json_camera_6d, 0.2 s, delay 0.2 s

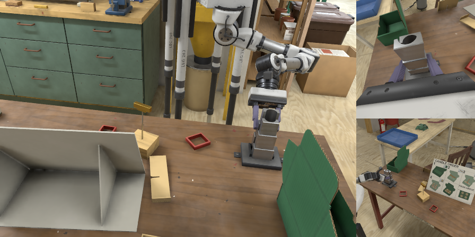R 271 24 878, -14 92 -36, -99 -12 7, 53. Base. Camera 609, 5 -83 -56
{"arm": {"position": [0.271, 0.024, 0.878], "rotation": [-0.024, -0.363, -0.932, -0.990, -0.119, 0.072], "gripper": 0.053}, "base": [0.000, 0.000, 0.000]}

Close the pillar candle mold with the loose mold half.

{"arm": {"position": [0.269, 0.035, 0.877], "rotation": [-0.024, -0.366, -0.930, -0.990, -0.118, 0.072], "gripper": 0.043}, "base": [0.000, 0.000, 0.000]}
